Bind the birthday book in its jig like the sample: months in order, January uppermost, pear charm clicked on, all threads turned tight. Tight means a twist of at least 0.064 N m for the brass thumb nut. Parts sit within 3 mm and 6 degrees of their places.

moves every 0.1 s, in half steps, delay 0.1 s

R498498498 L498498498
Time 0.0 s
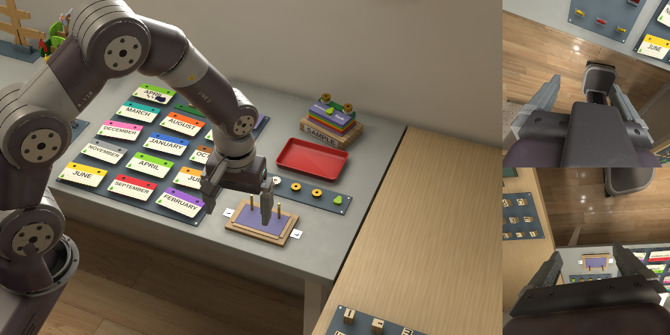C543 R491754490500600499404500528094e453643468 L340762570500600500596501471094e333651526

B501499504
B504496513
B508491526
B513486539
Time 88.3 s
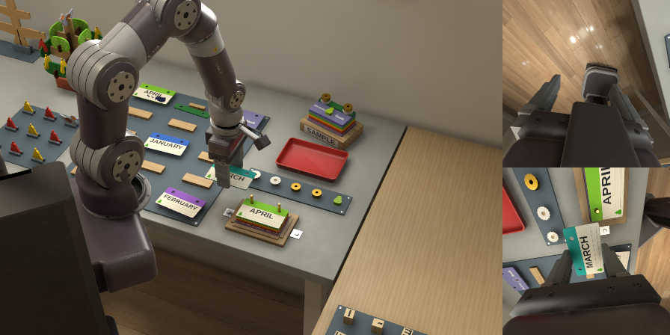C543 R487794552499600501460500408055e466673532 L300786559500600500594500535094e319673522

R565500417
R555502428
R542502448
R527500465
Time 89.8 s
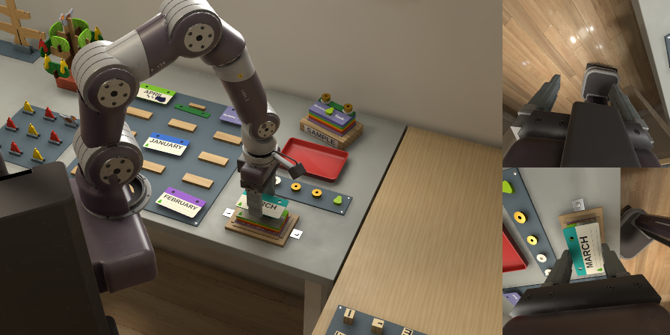C543 R501795536500600500460500408055e474674523 L300786559499600500594501535094e319673522

R500516498
R500520498
R500522498
R498522498
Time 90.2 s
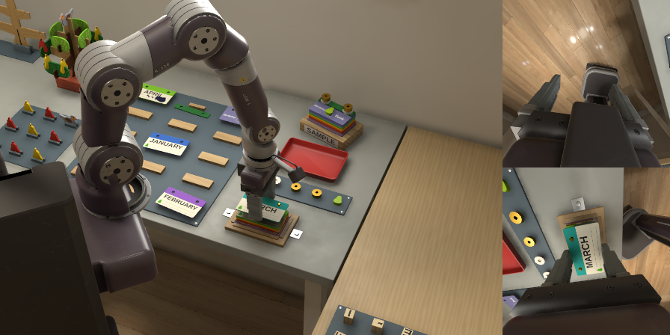C543 R501798536500600500460500408055e476677524 L300786559500600500594501535094e319673522

R498522498
R500510498500500500513
R500500498
hold
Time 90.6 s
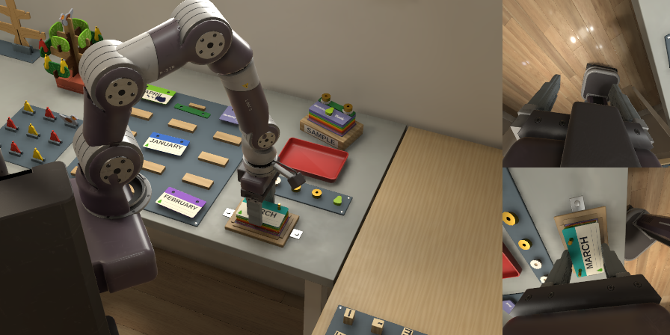C543 R500802536500600500460500409068e478679525 L300786559499600500594501535094e319673522

hold
hold
R500488498
R496478500
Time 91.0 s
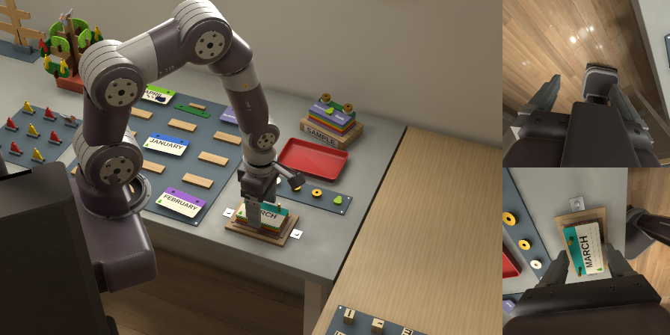C543 R500801536500600500460500409068e477678525 L300786559499600500594501535094e319673522

R482462503
R462456510500502500500
R435468517500504500500
R415486525500506500500
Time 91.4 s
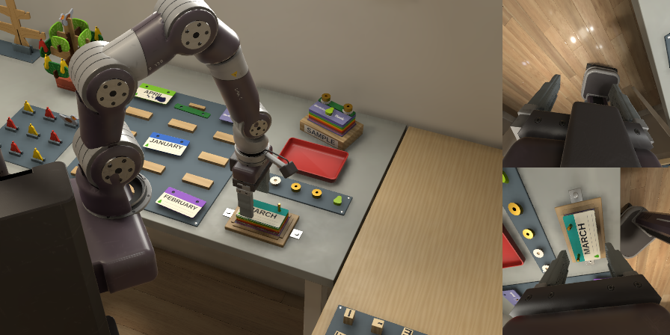C543 R491793539501600500458501409068e469672525 L300786559499600500594501535094e319673522

R405502528500506502500
R403512528500506502500
R403520528500506502500
R403522526502506502500
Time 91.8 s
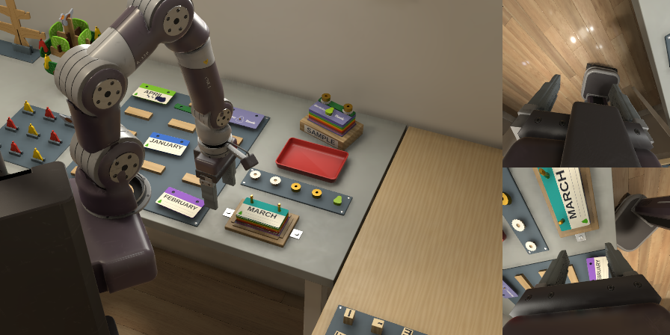C543 R471796545501600499454500411068e460671531 L300786559499600500594501535094e319673522

R411522524502506502500
R425520521502506502500
R447514514e469512521 Le500500502
R466508509500502502500e480508511
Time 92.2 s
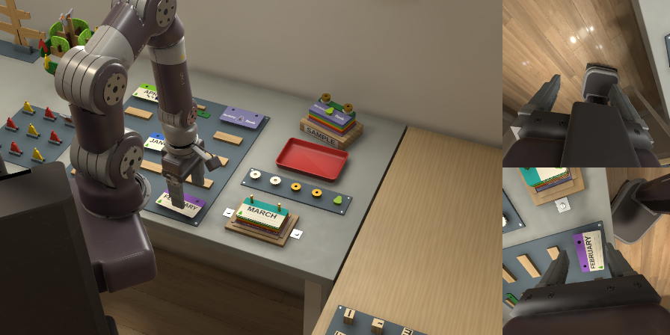C543 R458800548500600500451500413068e453673538 L300786559499600500594501535094e319673522

R484502505e486504503
R492500502e492504502
Re496502498
R498498500
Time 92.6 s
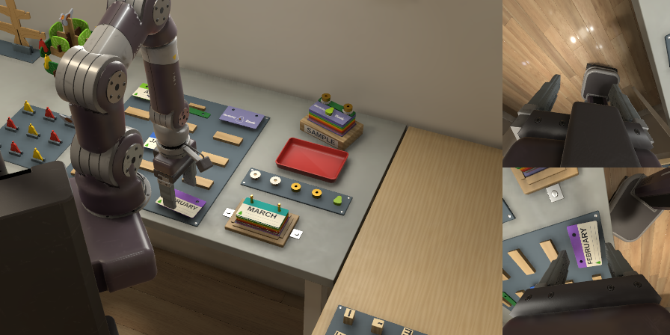C543 R456800549500600500451500413068e451674539 L300786559499600500594501535094e319673522

hold
hold
hold
R500510498
R498522498
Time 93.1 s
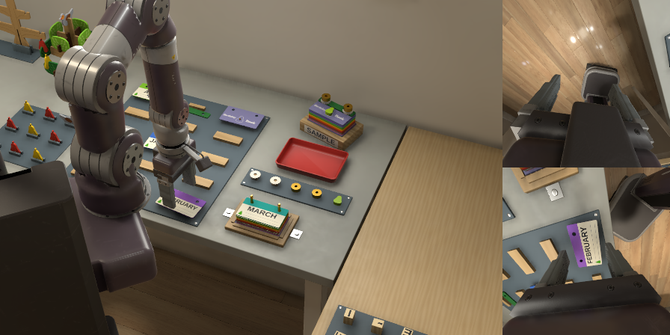C543 R456801549500600500451500413068e451675539 L300786559500600500594501535094e319673522

R498528498
R498526498
R500518498
hold
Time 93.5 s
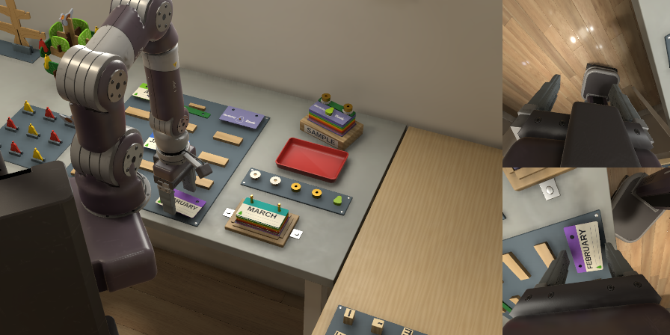C543 R455806549500600500451500413068e452680540 L300786559500600500594501535094e319673522

R500500498
hold
hold
hold
